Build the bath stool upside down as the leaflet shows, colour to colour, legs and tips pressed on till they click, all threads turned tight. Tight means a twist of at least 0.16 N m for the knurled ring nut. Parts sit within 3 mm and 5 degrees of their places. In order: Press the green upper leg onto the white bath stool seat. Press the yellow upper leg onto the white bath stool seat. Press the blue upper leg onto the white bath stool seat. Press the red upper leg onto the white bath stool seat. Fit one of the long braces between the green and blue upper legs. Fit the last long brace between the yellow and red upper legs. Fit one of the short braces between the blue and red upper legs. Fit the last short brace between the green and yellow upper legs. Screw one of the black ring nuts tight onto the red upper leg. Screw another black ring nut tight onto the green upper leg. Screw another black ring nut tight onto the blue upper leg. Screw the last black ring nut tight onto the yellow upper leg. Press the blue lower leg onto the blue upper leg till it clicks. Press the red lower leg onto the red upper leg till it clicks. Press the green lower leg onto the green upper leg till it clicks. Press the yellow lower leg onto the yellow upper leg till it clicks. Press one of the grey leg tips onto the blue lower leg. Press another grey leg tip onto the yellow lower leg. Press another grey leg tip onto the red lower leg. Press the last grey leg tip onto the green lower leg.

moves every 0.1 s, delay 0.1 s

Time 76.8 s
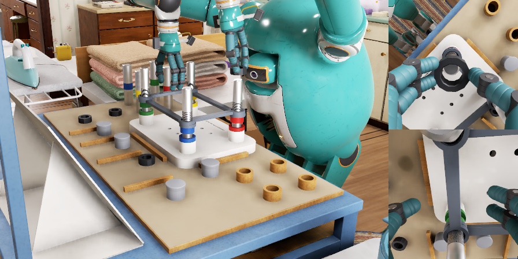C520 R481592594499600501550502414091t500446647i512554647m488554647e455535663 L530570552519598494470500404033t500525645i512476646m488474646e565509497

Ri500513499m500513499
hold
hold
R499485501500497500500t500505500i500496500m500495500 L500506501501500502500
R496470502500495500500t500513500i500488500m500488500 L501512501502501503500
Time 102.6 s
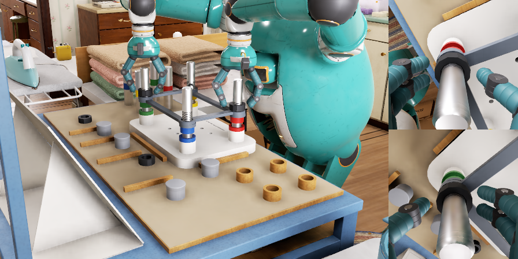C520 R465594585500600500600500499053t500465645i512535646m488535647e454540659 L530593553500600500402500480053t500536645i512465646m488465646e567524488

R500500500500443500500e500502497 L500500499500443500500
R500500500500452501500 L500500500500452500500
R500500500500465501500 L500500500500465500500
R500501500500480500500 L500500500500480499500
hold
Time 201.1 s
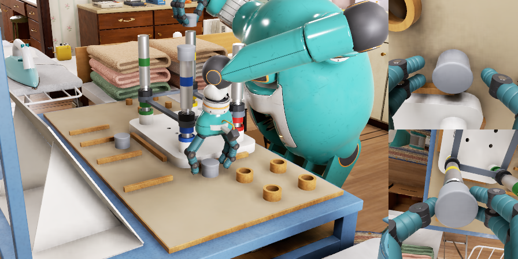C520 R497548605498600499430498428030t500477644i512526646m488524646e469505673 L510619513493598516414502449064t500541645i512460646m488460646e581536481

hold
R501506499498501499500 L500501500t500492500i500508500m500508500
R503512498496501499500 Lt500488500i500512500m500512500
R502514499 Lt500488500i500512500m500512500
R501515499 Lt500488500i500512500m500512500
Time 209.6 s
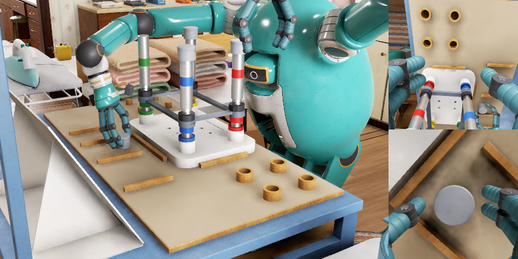C520 R451620556531595490476498403064t500459645i512540647m488540647e458557631 L537545492499600502414501449063t500540645i512460646m488460646e604518486

L502513481498500500500
L500508493
L500503498
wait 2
R500501500t500508500i500492500m500492500
R499502500t500512500i500488500m500488500
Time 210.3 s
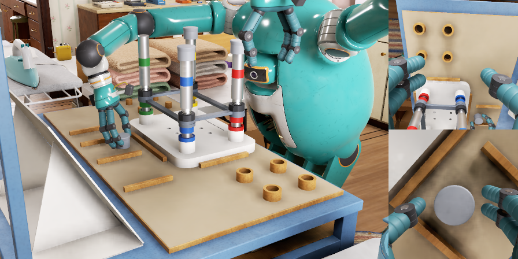C520 R451620556531595490476498403064t500459645i512540647m488540647e458557631 L538549484499600500414500449063t500540645i512460646m488460646e606521486

Rt500512500i500488500m500488500
Rt500512500i500488500m500487500
Rt500505499i500496499m500496499
R500497500t500518494i500486496m500486496
R500485500t500531486i500476491m500476491
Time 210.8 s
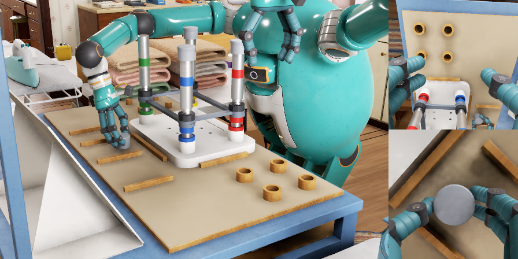C520 R451621556531595491476498403035t500473646i512526647m488526647e458557631 L538549484499600500414499449063t500540645i512460646m488460646e606521486

R500469500t500539479i500469487m500468487
R500455500t500537480e500475501
R500446500t500537480i500468487m500468487e502470500
R500443500m500468486e504470499
R500443500e505471496
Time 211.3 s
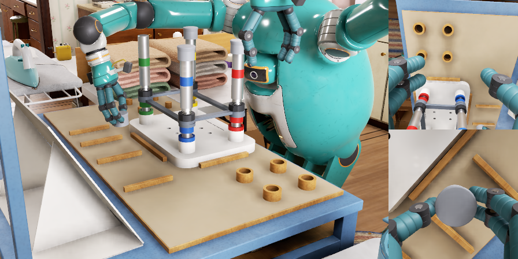C520 R451602556531595490476498403030t500477644i512524646m488525646e458547632 L538549485499600500414499449063t500540645i512460646m488460646e606521486

R500442500
R500442501
R502441504
R504442508
R508447518e505471509
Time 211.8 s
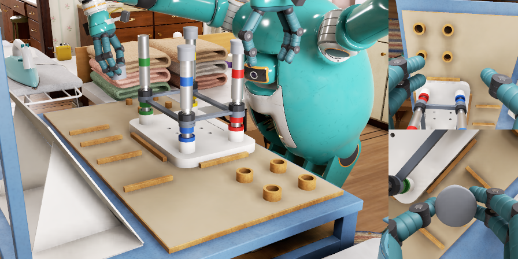C520 R451570557531595490476498403030t500477644i512524646m488525646e462532629 L538549484499600500414499449063t500540645i512460646m488460646e606521486

R513450529e501472526
R518458540
R521468547501501500500
R520479546
R518490539
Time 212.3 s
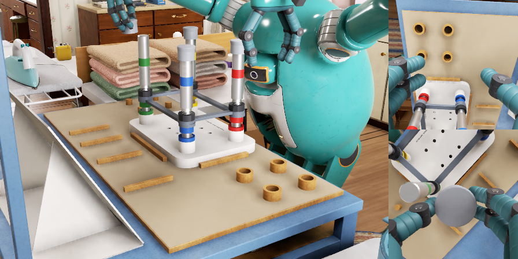C520 R459545574531595490475498403030t500477644i512524646m488525646e462519645 L538549485499600500414500449063t500540645i512460646m488460646e606521486

R511506524
R505517510e497506516
R501514502e499503508
R500505500e500501503 Le501498501
hold
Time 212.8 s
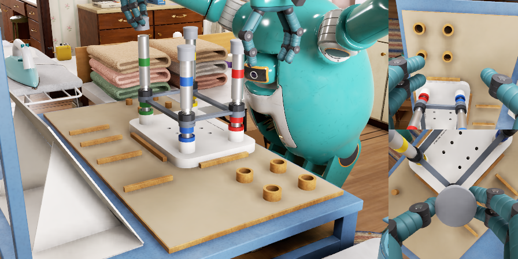C520 R464547585531595490475498403030t500477644i512524646m488525646e460520659 L538549485499600500414500449063t500540645i512460646m488460646e606521486

hold
R502507501498500500500
R504512502497501500500
R502514502
R501515501499500499500
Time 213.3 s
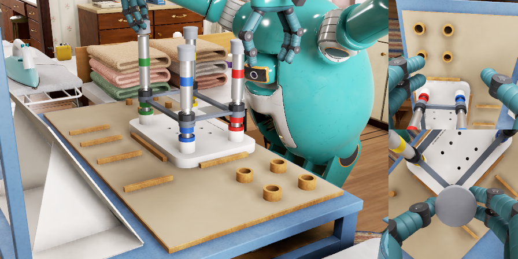C520 R465550586531594488474496403030t500477644i512524646m488525646e459522661 L538549484499600500414500449063t500540645i512460646m488460646e607520486

R500516500
R501516500
R501518500
R501519500
R501517500
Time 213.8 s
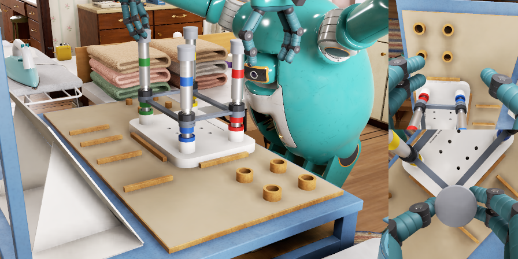C520 R465556586531594486474495404030t500477644i512524646m488525646e458525664 L538549485499600500414499449063t500540645i512460646m488460646e607520486

R500514500
R500506499
R500498499
R501497499
R501498500
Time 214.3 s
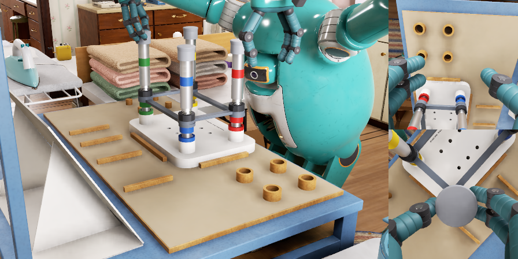C520 R465556586532594487474496403030t500478644i512525646m488525645e458525663 L538549485499600500414500449063t500540645i512460646m488460646e606520486

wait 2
Rt500529486i500475491m500475492
R501499500t500510497i500491498m500491498
R501499500500500500500t500499500i500501500m500501500
Rt500498500i500502500m500502500
Rt500497500i500503500m500503500
